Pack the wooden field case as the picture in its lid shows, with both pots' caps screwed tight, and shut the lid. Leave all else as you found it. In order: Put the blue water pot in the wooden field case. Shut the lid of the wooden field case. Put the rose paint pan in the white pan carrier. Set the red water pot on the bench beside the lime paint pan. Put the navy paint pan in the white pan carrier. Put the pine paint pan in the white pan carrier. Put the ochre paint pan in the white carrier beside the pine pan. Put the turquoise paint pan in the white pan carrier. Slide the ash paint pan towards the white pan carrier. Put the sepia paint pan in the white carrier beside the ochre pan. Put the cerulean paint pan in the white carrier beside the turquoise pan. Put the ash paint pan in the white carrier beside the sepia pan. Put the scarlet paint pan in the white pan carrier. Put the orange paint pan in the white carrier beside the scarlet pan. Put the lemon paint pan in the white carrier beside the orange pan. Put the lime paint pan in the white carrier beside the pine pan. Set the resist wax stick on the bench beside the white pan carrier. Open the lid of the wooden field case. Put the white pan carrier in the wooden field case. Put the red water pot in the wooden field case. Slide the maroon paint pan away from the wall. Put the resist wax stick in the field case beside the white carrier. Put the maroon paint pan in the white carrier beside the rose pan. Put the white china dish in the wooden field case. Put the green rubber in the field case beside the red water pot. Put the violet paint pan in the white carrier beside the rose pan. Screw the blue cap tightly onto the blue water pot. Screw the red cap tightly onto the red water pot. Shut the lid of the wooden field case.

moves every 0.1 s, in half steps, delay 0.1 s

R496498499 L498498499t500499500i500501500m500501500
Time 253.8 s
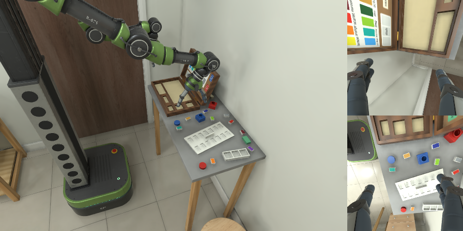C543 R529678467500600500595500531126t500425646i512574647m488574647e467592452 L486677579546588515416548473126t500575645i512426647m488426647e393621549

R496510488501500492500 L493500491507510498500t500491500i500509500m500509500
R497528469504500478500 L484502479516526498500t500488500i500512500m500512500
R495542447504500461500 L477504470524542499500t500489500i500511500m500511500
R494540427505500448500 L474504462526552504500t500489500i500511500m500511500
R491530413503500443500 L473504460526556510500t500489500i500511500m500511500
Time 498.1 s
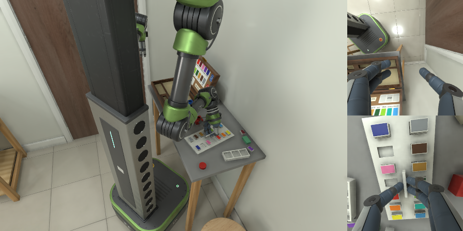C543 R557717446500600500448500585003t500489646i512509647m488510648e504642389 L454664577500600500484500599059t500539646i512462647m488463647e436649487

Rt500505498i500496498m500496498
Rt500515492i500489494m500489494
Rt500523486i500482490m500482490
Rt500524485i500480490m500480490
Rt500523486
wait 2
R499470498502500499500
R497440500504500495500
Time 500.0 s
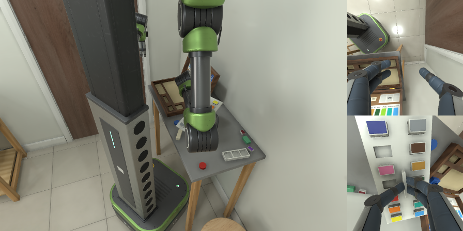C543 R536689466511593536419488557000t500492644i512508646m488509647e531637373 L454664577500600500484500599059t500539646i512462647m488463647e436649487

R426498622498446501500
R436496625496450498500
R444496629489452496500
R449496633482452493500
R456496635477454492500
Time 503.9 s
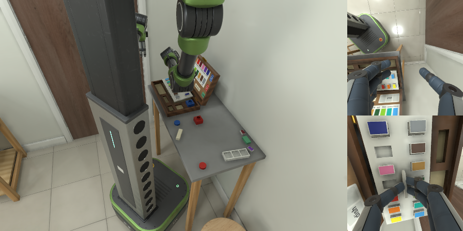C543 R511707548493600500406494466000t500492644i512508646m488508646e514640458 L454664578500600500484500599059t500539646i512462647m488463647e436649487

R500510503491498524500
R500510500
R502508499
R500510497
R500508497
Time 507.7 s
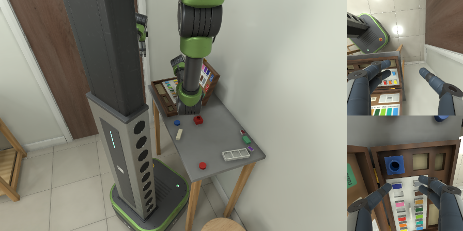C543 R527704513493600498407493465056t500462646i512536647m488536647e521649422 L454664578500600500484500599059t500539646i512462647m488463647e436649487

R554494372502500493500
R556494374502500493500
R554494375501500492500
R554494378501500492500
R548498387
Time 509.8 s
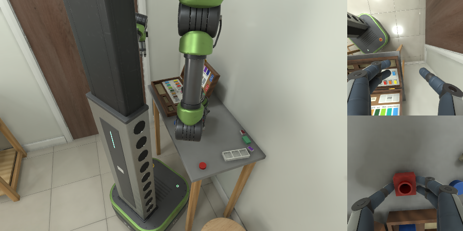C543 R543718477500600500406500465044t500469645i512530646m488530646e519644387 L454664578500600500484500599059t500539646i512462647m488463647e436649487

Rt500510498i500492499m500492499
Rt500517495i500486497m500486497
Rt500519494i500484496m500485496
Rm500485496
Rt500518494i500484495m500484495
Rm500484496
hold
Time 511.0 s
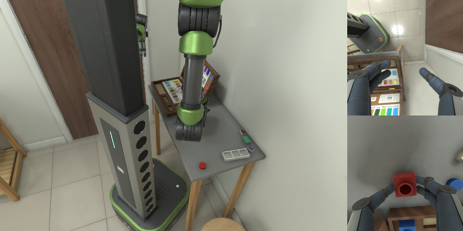C543 R542712478500600501406500465038t500473644i512528646m488528646e519644387 L454664577500600500484500599059t500539646i512462647m488463647e436649487

R427460572503500508500
R417468582503500508500
R413474585503500508500
R413476585503500510500
R419480578503500510500
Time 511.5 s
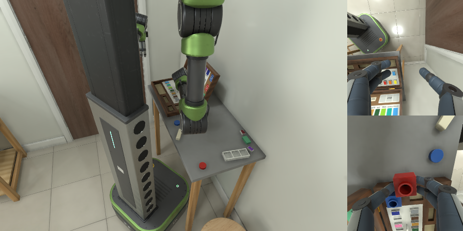C543 R525706495495600503406496465038t500473644i512528646m488528646e524648402 L454664578500600500484500599059t500539646i512462647m488463647e436649487

R429488568504500509500
R452506546
R477522522
R494524505
R499516498
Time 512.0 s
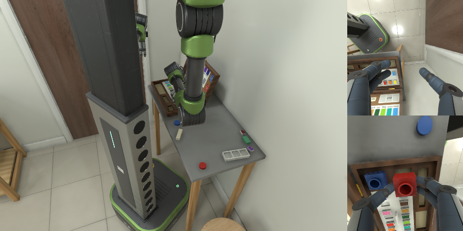C543 R516707505491599504407493465038t500473644i512528646m488528646e523649412 L454664578500600500484500599059t500539646i512462647m488463647e436649487

hold
hold
hold
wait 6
R500506497498502501500
R502514496497502502500
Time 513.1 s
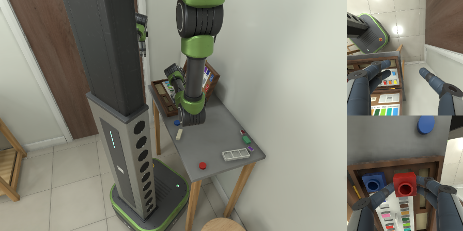C543 R516708505491599505407493465038t500473644i512528646m488528646e523649412 L454664578500600500484500599059t500539646i512462647m488463647e436649487

R502518496
R500518497
R500514497
hold
R502504496
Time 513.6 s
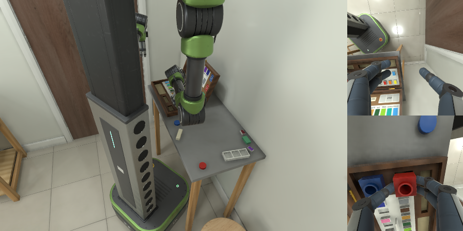C543 R516712505490599503406491466038t500473644i512528646m488528646e523649412 L454664578500600500484500599059t500539646i512462647m488463647e436649487

R504502495
R502502496498500497500
R499504498495500494500
R497506500494500489500
R496508498495500486500
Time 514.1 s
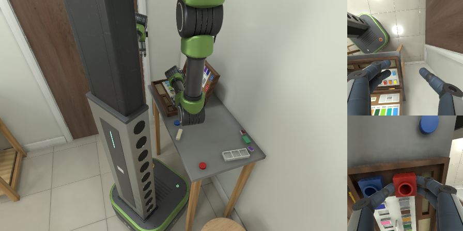C543 R516712505492600502406493466038t500473644i512528646m488528646e523649414 L454664578500600500484500599059t500539646i512462647m488463647e436649487

R496510498495500486500
R496510498496500491500
hold
R499504498t500513497i500488497m500488497
Rt500505499i500496499m500496499
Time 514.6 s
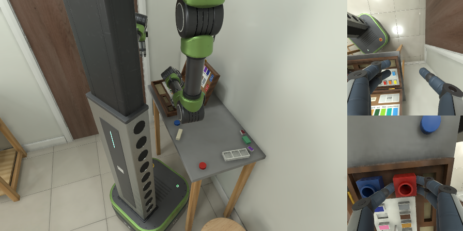C543 R516714505499600499406498466038t500473644i512528646m488528646e522649417 L454664578500600500484500599059t500539646i512462647m488463647e436649487

Rt500499500i500501500m500501500
Rt500498500i500502500m500502500
Rt500497500i500503500m500503500
Ri500503500m500503500
Rt500498500
Rt500498500
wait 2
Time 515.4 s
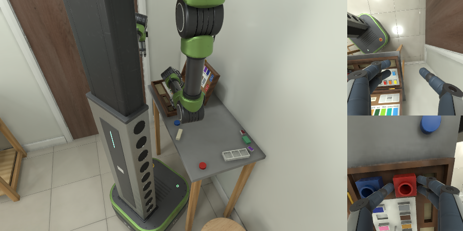C543 R516715505499600498406498466048t500467645i512532647m488532646e522649417 L454664578500600500484500599059t500539646i512462647m488463647e436649487

R500472497t500499501
R504448495500502500500t500499501
R528442481502512496500
R559454466503524490500t500504500i500496500m500496500
R589472449505536486500t500505500i500495500m500495500
R606482441506544485500t500505500i500495500m500495500
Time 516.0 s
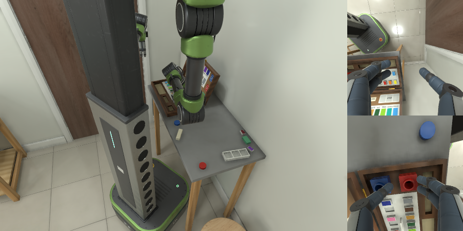C543 R522706502501600500403501474045t500468646i512531647m488531646e523649412 L454664578500600500484500599059t500539646i512462647m488463647e436649487

R614492435508548484500t500505500i500495500m500495500
R615494434511548484500t500501500i500499500m500499500
R615496434512548483500t500506498i500496499m500496499
R615494434512548483500t500502500i500498500m500498500
R615494434514548485500t500506498i500496499m500496499
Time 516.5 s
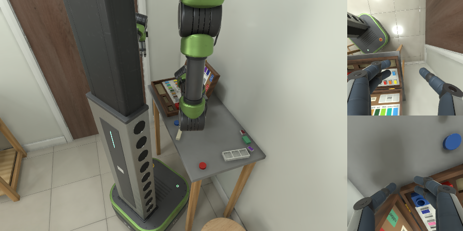C543 R546704488512599504401512509033t500475645i512525646m488525646e521647400 L454664578500600500484500599059t500539646i512462647m488463647e436649487

R615494434514548485500t500510497i500492498m500492498
R615496434516548485500t500501500i500499500m500499500
R615496434516548485500t500495502i500502501m500502501
R617496436519548486500
R617496436519548486500
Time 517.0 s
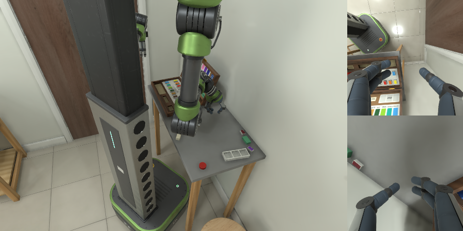C543 R571703475524597509412517544028t500477645i512522646m488522646e513646396 L454664578500600500484500599059t500539646i512462647m488463647e436649487

R617496436519546486500
R614496435520546487500
R603506441519540488500
R587520450517534490500
R558538467511522492500
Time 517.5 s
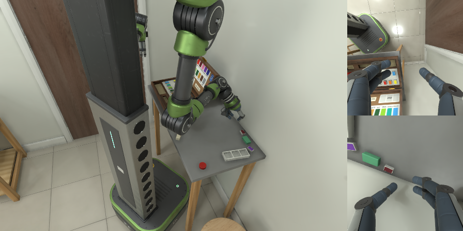C543 R595703462535593513432515572031t500475645i512523646m488523646e508647402 L454664578500600500484500599059t500539646i512462647m488463647e436649487

R530546483506512495500
R509538496
R502524499
R500512500
R499508498
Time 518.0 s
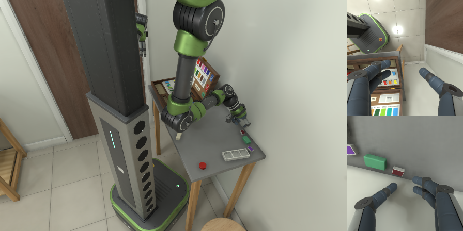C543 R601711459538591514438514578031t500475645i512523646m488523646e508647405 L454664578500600500484500599059t500539646i512462647m488463647e436649487

hold
R499502498
hold
hold
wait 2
R499514498
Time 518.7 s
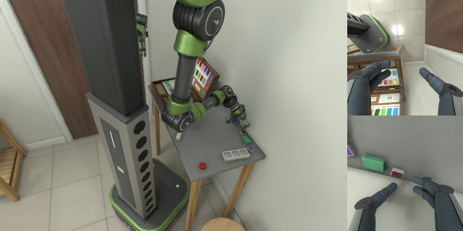C543 R601712459538591514438514578031t500475645i512523646m488523646e508647405 L454664578500600500484500599059t500539646i512462647m488463647e436649487

R502528499
R502538499
R500536497
R499526498
R498516497
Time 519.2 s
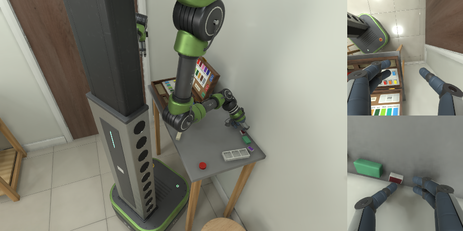C543 R601718459538591514438514578031t500475645i512523646m488523646e510647406 L454664578500600500484500599059t500539646i512462647m488463647e436649487

R488508494
R477508490
R466508485
R461508481
R458506481t500501500
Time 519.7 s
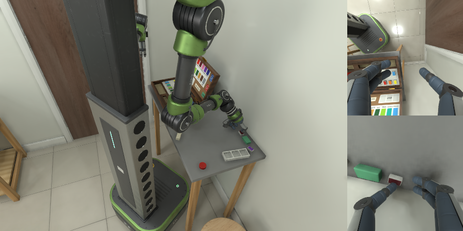C543 R597718458539591514438515577032t500474645i512523646m488523646e508647403 L454664578500600500484500599059t500539646i512462647m488463647e436649487

R458506481t500502500
R461506484
R466506485
R476506488
hold
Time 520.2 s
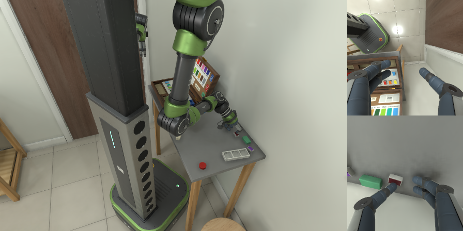C543 R590718455539591514438515577032t500474645i512523646m488523646e505645397 L454664577500600500484500599059t500539646i512462647m488463647e436649487

Rt500502500
hold
Rt500502501
hold
R492496499502506503500
R483476498505514506500
R468460497510528510500
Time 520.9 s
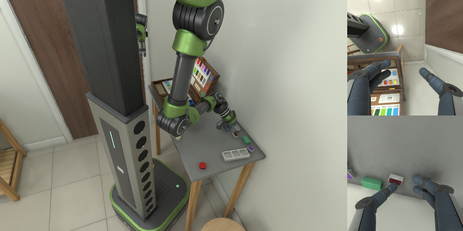C543 R589718455539591513440514578030t500476646i512523646m488523646e504645397 L454664577500600500484500599059t500539646i512462647m488463647e436649487

R449454495517546512500t500500499
R431466494524560515500t500497499i500502500m500502500
R422476493528566511500
R421484491533568508500
R421490491538566504500
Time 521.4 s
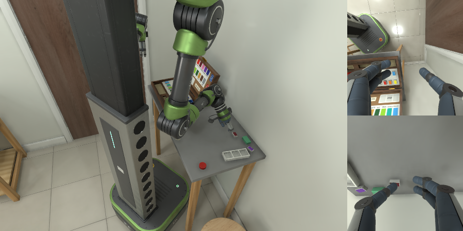C543 R577710454537592514472497596033t500474645i512525646m488525646e505643391 L454664578500600500484500599059t500539646i512462647m488463647e436649487

R420494490541566505500
R420496490543566508500
R421496491541566515500
R423496490537566520500
R422496493533566528500
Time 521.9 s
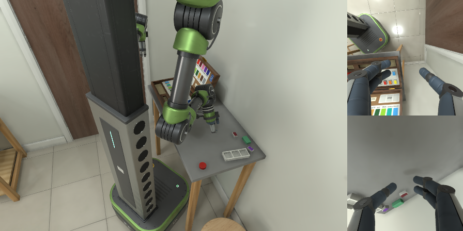C543 R560709453541589521520469593034t500474645i512525646m488525646e503639380 L454664577500600500484500599059t500539646i512462647m488463647e436649487

R422496493531566532500
R422494493528566534500
R424494492526566535500
R425496493520566537500
R428496494514566539500
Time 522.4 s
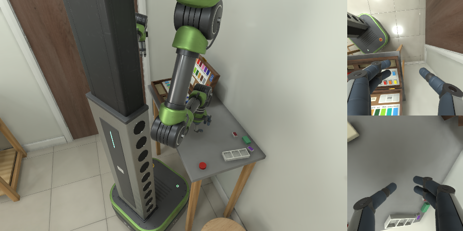C543 R544708451532592523567462564034t500474645i512525646m488525646e498635374 L454664577500600500484500599059t500539646i512462647m488463647e436649487

R429496495507566540500
R430496497499566538500
R430496497493566535500
R430496497488568531500
R429496495485570526500
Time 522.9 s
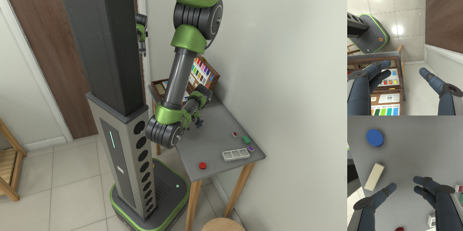C543 R529708450515598512596482522034t500474645i512525646m488525646e498633372 L454664577500600500484500599059t500539646i512462647m488463647e436649487

R428496497486572521500
R434500495489564516500
R448510494494548512500
R468516497498532507500
R483516498
